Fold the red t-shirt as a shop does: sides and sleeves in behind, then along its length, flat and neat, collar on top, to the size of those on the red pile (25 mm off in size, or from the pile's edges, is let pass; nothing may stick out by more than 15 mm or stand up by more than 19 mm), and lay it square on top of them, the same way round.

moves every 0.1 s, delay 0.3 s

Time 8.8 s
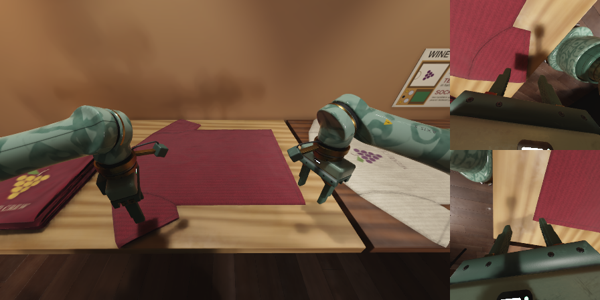C536 R554594324500600500463500593057e609547276 L441595309500600500537500407057e380548276 E500536

R501524523501517500500 L478522498500518500500
R501522522500517500500e485517508 L480520497501517500500
R501513514501511499500 L487513498501511501500
hold
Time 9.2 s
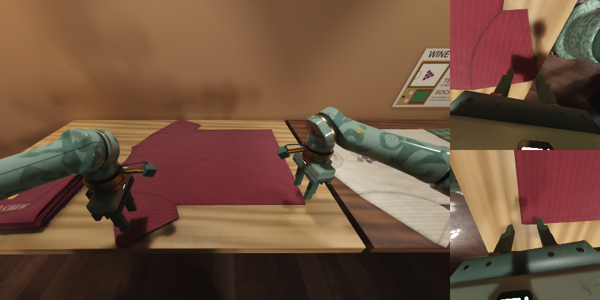C536 R554604334500600500488500599046e604553279 L432604309500600499512499401046e374555269 E500536

R500499500501500500500
hold
hold
hold
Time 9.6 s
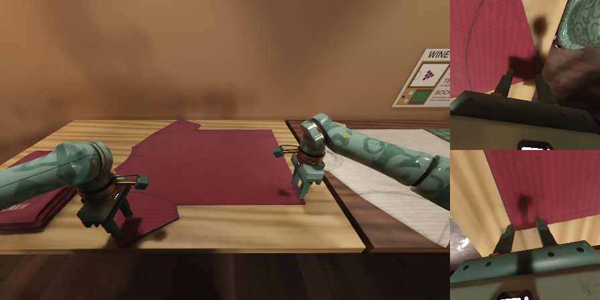C536 R555609339500600500501500600046e600557282 L427609308500600500499500400046e371559264 E500536

hold
R500499499 L500499499
L500499499
R500498499
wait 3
R500504499 L500504499
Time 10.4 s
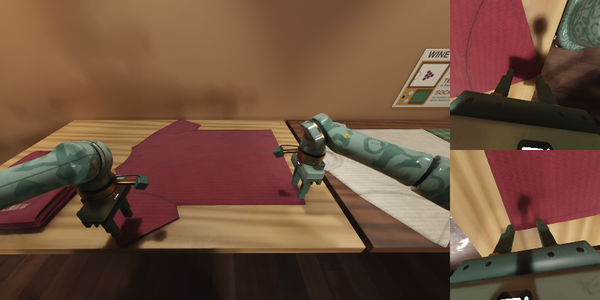C536 R555609339500600500501500600046e600557282 L428609308499600500499500400046e371559264 E500536

R500509498 L500508499
R501511498 L500511499
R502510498 L500511499
R502510498 L500510499
R501510498 L500509499
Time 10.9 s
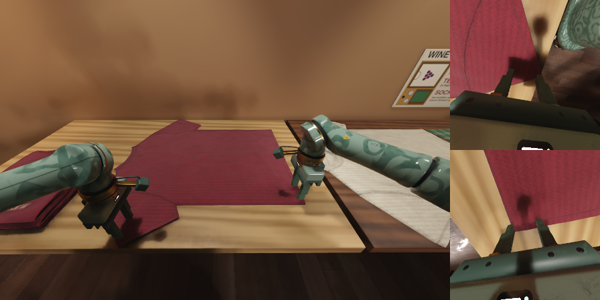C536 R555611339500600500501500600046e600558282 L427611308499600500499500400046e371560264 E500536

R500506499 L500506500
R500502500
L500500499
hold
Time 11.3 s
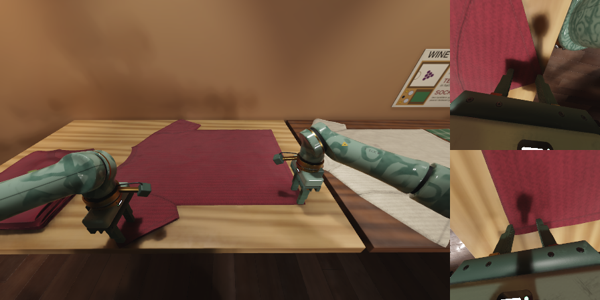C536 R555615338500600500501500600046e600561281 L427615308499600500499500400046e371562263 E500536

hold
R500501499 L500501500
R500502499 L500502500
R500503500 L500502500
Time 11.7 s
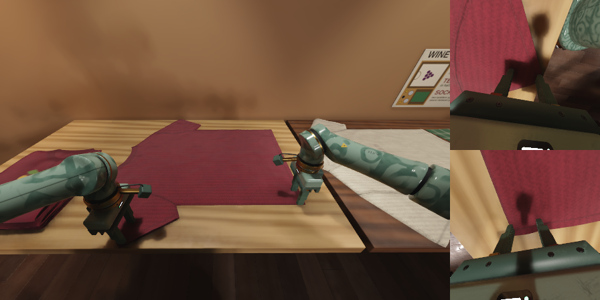C536 R555616338500600500501500600046e600561281 L428616308499600500499500400046e371562263 E500536

R500504500 L500502500
hold
hold
hold
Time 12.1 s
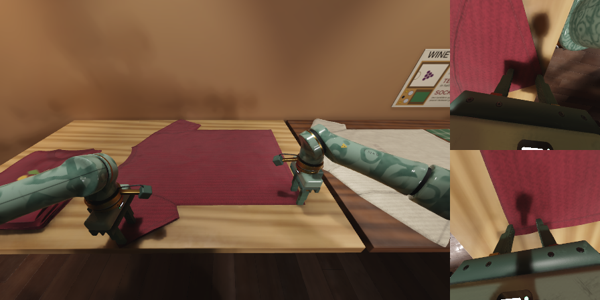C536 R555616339500600501501499600046e600561281 L427617308499600500499500400046e372563263 E500536

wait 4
L500501501
L500502501
L500502500
L500502500
hold
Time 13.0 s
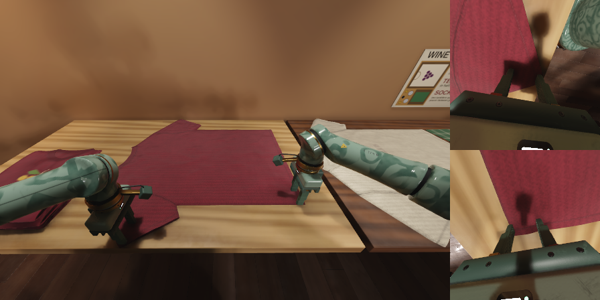C536 R555616339500600501501499600046e600561281 L427617308499600500499500400046e372563263 E500536

L500502500
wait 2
R500504499499500500492 L500502500500500500492
hold
R500504499
hold
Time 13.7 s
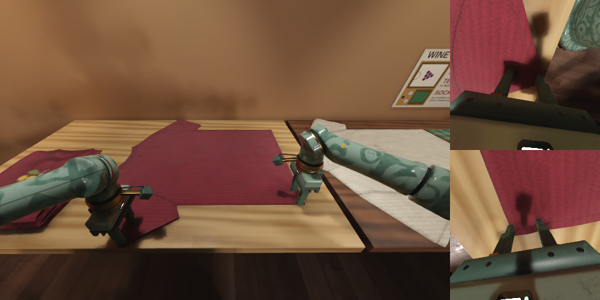C536 R555616339500600501501499600042e600561281 L427618308500600500499500400044e372563263 E500536

R500504499499500500495 L500502500500500500495
hold
hold
hold
R500504499499500500493 L500502500500500500493
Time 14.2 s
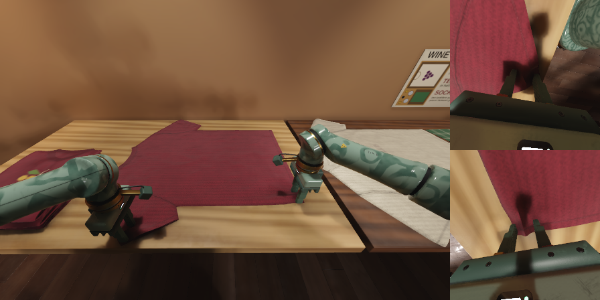C536 R555616339500600501501499600034e600561281 L427618308500600500499500400034e372563263 E500536

hold
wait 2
R500504499499500500494 L500502500500500500494
hold
hold
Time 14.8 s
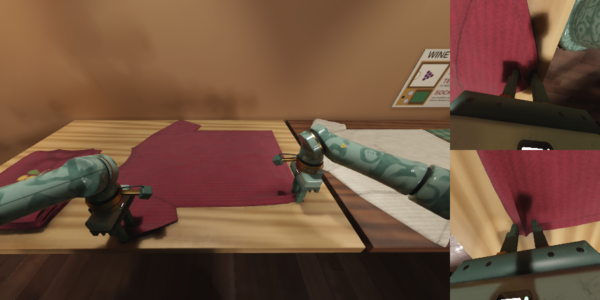C536 R555616339500600501501499600027e600561281 L427618308500600500499500400028e372563263 E500536

hold
R501504498499500500493 L500502499500500500494
hold
hold
hold
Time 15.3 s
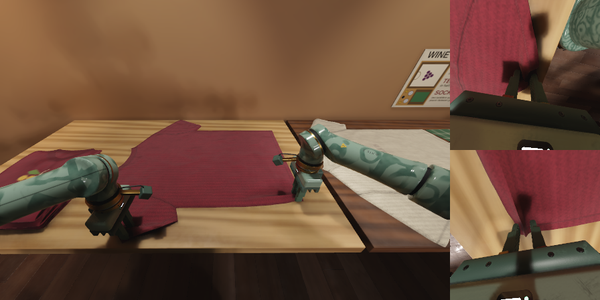C536 R555616339500600501501499600022e600561281 L427618308500600500499500400022e372563263 E500536

R500504499499500500494 L500502500500500500494
hold
hold
hold
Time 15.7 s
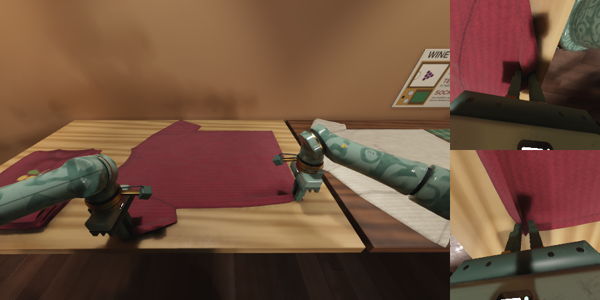C536 R555616339500600501501499600012e600561281 L428618308500600500499500400011e371563263 E500536

R500503498499500500495 L500502500499500500496
hold
hold
L500502499500500501503
L500502499500500501495
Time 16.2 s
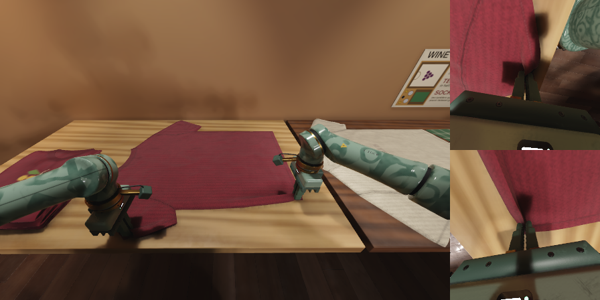C536 R555616339500600500501500600006e600561281 L427618308500600500499500400005e371563263 E500536

R500504499500500500490 L500502500500500500500
hold
hold
hold
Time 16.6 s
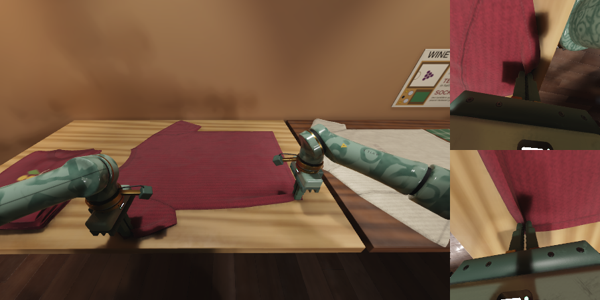C536 R555616338500600500501500600005e600561281 L427618308500600500499500400003e372563263 E500536

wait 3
R501499497 L500496497499500500500
R501494494 L500491494497500500500
R500491491 L500488491496500500500
R500491488 L500488487496500500500
R500493482 L500490482494500500500
